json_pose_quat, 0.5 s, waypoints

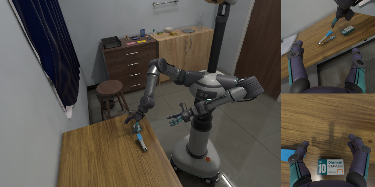R 467 -337 898, 57 -42 -71, -53 -85 8, 71, tips 0 -42 97, 8 40 97, -8 41 97. L 390 -134 951, 58 -78 -24, -77 -43 -48, 83, tips 0 50 96, 8 -49 97, -8 -49 97. Camera 944 37 1541, -70 -41 -58, -45 89 -9
{"right": {"position": [0.467, -0.337, 0.898], "rotation": [0.140, 0.893, -0.239, 0.356], "gripper": 0.071, "thumb": [0.000, -0.042, 0.097], "index": [0.008, 0.040, 0.097], "middle": [-0.008, 0.041, 0.097]}, "left": {"position": [0.390, -0.134, 0.951], "rotation": [0.126, 0.592, -0.519, 0.604], "gripper": 0.083, "thumb": [0.000, 0.050, 0.096], "index": [0.008, -0.049, 0.097], "middle": [-0.008, -0.049, 0.097]}}

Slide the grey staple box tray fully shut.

{"right": {"position": [0.432, -0.316, 0.889], "rotation": [0.132, 0.899, -0.225, 0.351], "thumb": [0.000, -0.042, 0.096], "index": [0.008, 0.041, 0.097], "middle": [-0.008, 0.040, 0.097]}, "left": {"thumb": [0.000, 0.051, 0.096]}}
